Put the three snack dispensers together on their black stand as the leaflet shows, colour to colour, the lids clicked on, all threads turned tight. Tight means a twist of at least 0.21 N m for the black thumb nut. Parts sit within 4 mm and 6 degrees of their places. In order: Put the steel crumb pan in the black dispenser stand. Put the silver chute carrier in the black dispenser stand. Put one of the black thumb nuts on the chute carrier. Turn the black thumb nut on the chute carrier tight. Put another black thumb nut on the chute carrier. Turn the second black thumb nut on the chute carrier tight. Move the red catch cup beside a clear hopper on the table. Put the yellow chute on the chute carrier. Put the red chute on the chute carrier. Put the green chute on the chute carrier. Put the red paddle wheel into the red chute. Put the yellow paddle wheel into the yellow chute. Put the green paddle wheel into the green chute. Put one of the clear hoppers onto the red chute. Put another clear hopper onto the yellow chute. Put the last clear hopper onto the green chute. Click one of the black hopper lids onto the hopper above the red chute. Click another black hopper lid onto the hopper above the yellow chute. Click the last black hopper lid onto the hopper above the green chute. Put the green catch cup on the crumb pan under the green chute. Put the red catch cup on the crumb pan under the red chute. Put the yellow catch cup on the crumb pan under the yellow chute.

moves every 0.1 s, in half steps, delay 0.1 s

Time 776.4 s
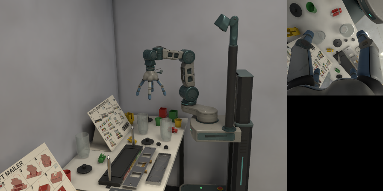C516 R508630705500600500489500401160t500407658i593500658m500593658r407500658e572574735

hold
R500496500
R500486500e500486500
R500478500e500476500
R500482500e500480500
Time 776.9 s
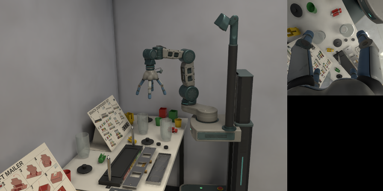C516 R508628705500600500489500401160t500407658i593500658m500593658r407500658e572573735

hold
hold
hold
hold
R498488498e510498488
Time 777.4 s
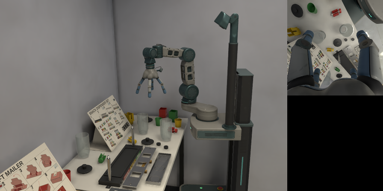C516 R508626705500600500489500401160t500407658i593500658m500593658r407500658e572570735

R502478498e515498483
R507474493500498500500
R513480482500492500500
R521492468500486500500
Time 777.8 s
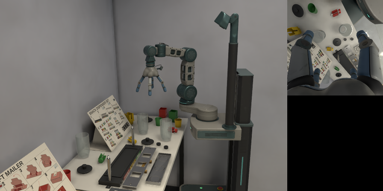C516 R509622703500600500492500400160t500407658i593500658m500593658r407500658e574570732

R534510446500480500500
R541528430500476500500
R546542423500472500500
R549550419500470500500
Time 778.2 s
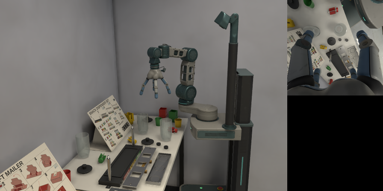C516 R517627690500600500509500400160t500407658i593500658m500593658r407500658e575570732

R551556418500468500500
R550560421500470500500
R546562423500472500500
R544564426500472498500
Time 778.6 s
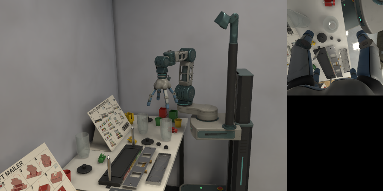C516 R527639674499600501528501404160t500407658i593500658m500593658r407500658e572570731

R545568428498472498500
R543572432498474498500
R535568441498478500500
R529562453498482500500
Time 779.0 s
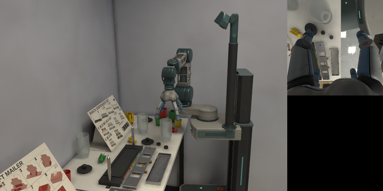C516 R536653659500600501547501412160t500407658i593500658m500593658r407500658e567570723

R519552468498488498500
R510538484498494498500
R503520495
hold
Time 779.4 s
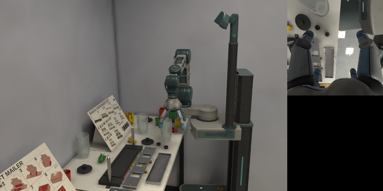C516 R540663654500600501554501416160t500407658i593500658m500593658r407500658e563570715

R500500500
hold
R498500500
B500500497
B500500490
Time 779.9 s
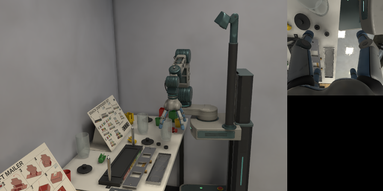C516 R540664654500600500553500415160t500407658i593500658m500593658r407500658e563570715

B500500482
B500500475
B500500470
B500500463
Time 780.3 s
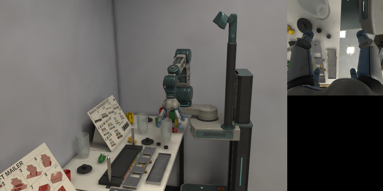C516 R537664658500600500548500413160t500407658i593500658m500593658r407500658e564570718

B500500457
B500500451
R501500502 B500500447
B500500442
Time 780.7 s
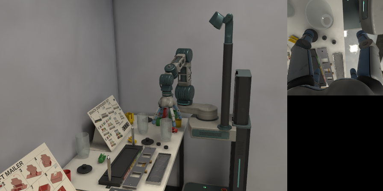C516 R531664670500600500536500407160t500407658i593500658m500593658r407500658e566570725

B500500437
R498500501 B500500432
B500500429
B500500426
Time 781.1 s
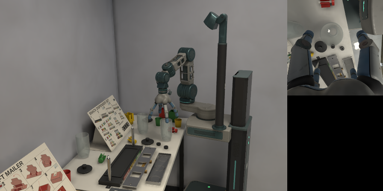C516 R526664688500600500516500401160t500407658i593500658m500593658r407500658e572570735

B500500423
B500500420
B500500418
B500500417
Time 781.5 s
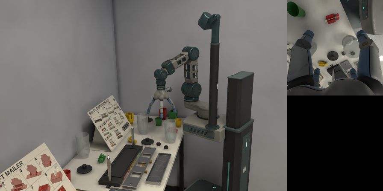C516 R526664714500600500489500401160t500407658i593500658m500593658r407500658e583570747

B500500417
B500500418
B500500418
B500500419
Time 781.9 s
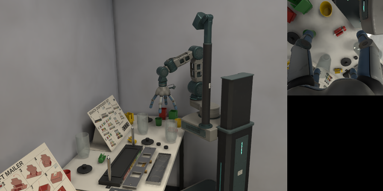C516 R530664735500600500467500405160t500407658i593500658m500593658r407500658e592570753

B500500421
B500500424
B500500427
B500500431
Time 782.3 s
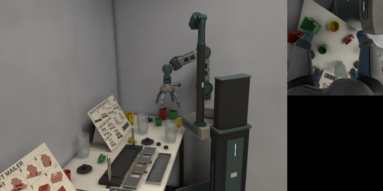C516 R540664755500600500446500416160t500407658i593500658m500593658r407500658e605570759

B500500435
B500500439
B500500444
B500500450
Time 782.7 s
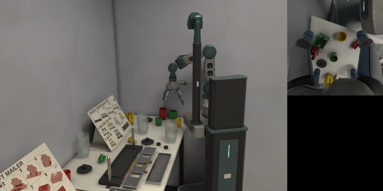C516 R553664771500600500429500430160t500407658i593500658m500593658r407500658e619570760

B500500455
B500500461
B500500467
R500500498 B500500474
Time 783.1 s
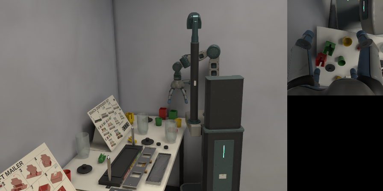C516 R562664778500600500420500439160t500407658i593500658m500593658r407500658e626570760

B500500481
B500500488
R498500500 B500500494
B497500498
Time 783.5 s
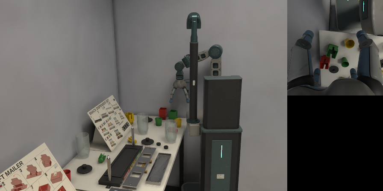C516 R565664780500600500418500443160t500407658i593500658m500593658r407500658e628570760

B488500500
B478500501
B468500501
B459500501
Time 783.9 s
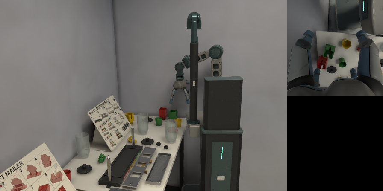C516 R565664774500600500418500443160t500407658i593500658m500593658r407500658e628570754

B451500500
B444500500
B439500500
B436500500
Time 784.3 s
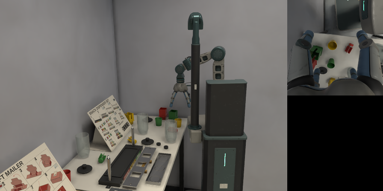C516 R563664751500600500418500443160t500407658i593500658m500593658r407500658e626570733

B434500499
B434500499
B437500499
B441500500
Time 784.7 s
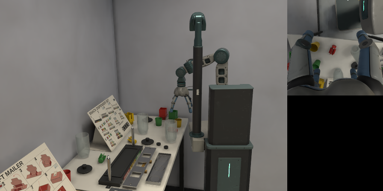C516 R561664718500600500418500443160t500407658i593500658m500593658r407500658e624570697

B446500500
B452500500
B460500500
B470500500
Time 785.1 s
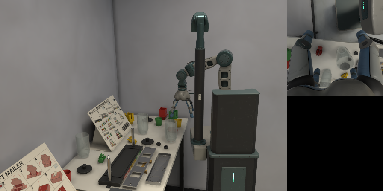C516 R560664696500600500418500443160t500407658i593500658m500593658r407500658e623570676

R500500502 B480500500
B491500500
B498500502
B500500508
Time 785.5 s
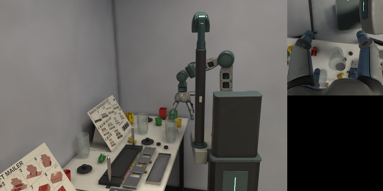C516 R560664691500600500418500443160t500407658i593500658m500593658r407500658e622570670

B500500516
B500500525
B500500532
B500500539
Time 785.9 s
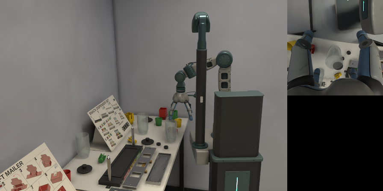C516 R554664687500600500422500437160t500407658i593500658m500593658r407500658e618570671

R500500498 B499500545
B499500551
B499500556
B499500561
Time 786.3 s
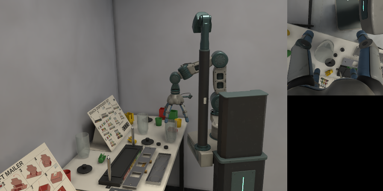C516 R544664677500600500433500426160t500407658i593500658m500593658r407500658e610570670

B499500566
B498500570
R498500500 B498500574
B499500577
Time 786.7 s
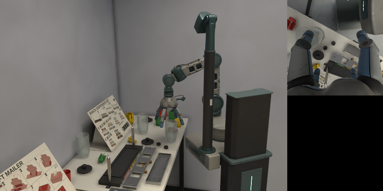C516 R534664662500600500448500415160t500407658i593500658m500593658r407500658e601570669

B499500580
B498500581
B498500582
B498500582
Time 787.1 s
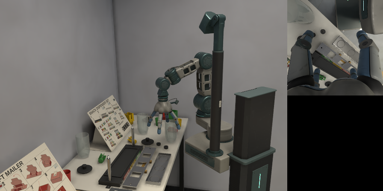C516 R523664637500600500473500404160t500407658i593500658m500593658r407500658e585570661

B498500581
B499500579
B499500578
B498500575
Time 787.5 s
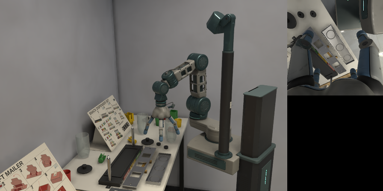C516 R520664617500600500494500400160t500407658i593500658m500593658r407500658e577570655

B498500572
B499500568
B499500563
B499500557
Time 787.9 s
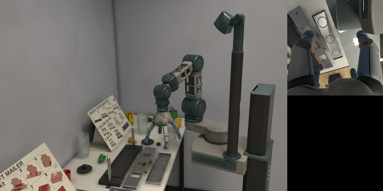C516 R522664594500600500519500402160t500407658i593500658m500593658r407500658e567570643

B499500552
R501500502 B499500546
B499500539
B499500532
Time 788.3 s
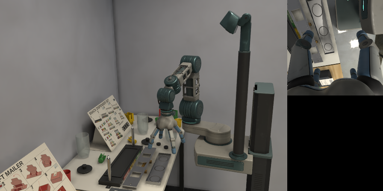C516 R526664582500600500532500405160t500407658i593500658m500593658r407500658e564570637

B499500525
B500500518
R499500503 B500500510
hold
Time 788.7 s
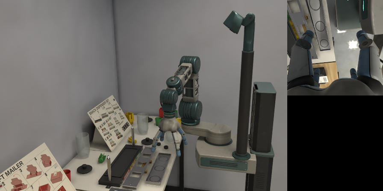C516 R529664575500600500538500408160t500407658i593500658m500593658r407500658e562570632

hold
hold
R500486500500502500500t500502500i498500500m500498500r502500500 B500500500
R499474504500504500500t500512500i488500500m500488500r512500500
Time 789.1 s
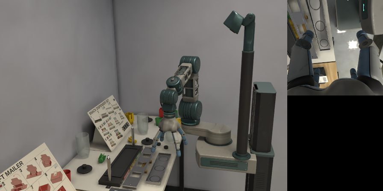C516 R529663576500600500538500407160t500407658i593500658m500593658r407500658e563570633

R496480512500514500500
R492498520500528500500t500511500i489500500m500489500r511500500
R488516527500540500500t500506500i494500500m500494500r506500500
R487528534500548500500t500510501i486500502m500486502r514500502
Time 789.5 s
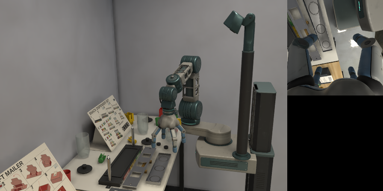C516 R527662579500600500520500402140t500421658i580500658m500580658r420500658e564570635

R484538539500556500500t500503500i497500500m500497500r503500500
R482546545500562500500t500502499i498500499m500498499r502500499
R482552546500564500500t500512500i483500500m500483500r517500500
R482556546500564500500t500500499i500500499m500500499r500500499
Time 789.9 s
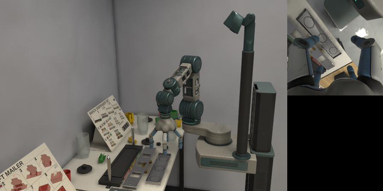C516 R523671589500600500475500403125t500428658i572500658m500572658r428500658e564570636

R484560546500564500500t500497500i503500499m500503499r497500499
R482562546501564502500
R482566546501564502500
R484568544498560501500e468516492
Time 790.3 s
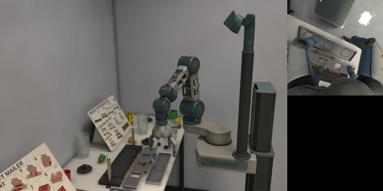C516 R520685599500600500432501426130t500425658i574500657m500574657r426500657e559571633

R487568536498550501500e463522490
R491562529501540502500e465520485
R492550513501522502500
R498538505498508501500
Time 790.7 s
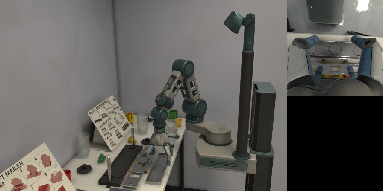C516 R517698604500600501414500449131t500425658i574500657m500574657r426500657e553574631

R501520504
hold
hold
hold
R500500500
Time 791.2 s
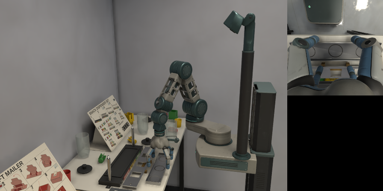C516 R517701605500600499413500450131t500425658i574500657m500575657r426500657e549576629

R497504499
R496510499502502499500
R493516498
R493518498501502502500
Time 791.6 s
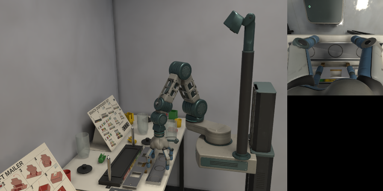C516 R516703605500600500413501451131t500425658i574500657m500575657r426500657e547577627

R496518499501502502500
R499518503
R498520501
R500520500
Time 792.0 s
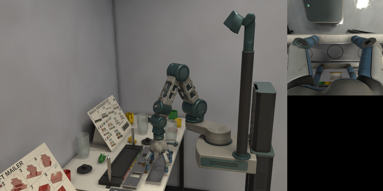C516 R515707605499600501412500452130t500425658i574500657m500574657r426500657e544579625

R502516499
hold
Rm500502501
hold
